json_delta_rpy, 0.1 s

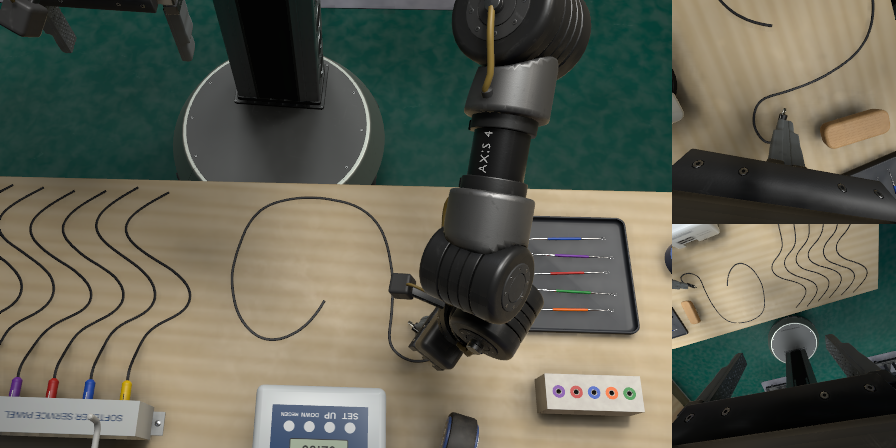R 457 0 1170, 0 0 -100, 0 -100 0, 110. L 632 341 840, -14 -23 -96, -85 52 0, 0. Camera 844 251 1694, -38 -5 -93, -9 100 -1

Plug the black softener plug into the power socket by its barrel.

{"left": {"position": {"x": 0.7, "y": -2.6, "z": -2.6}, "rotation": {"roll": 0.0, "pitch": 0.0, "yaw": -0.5}}}
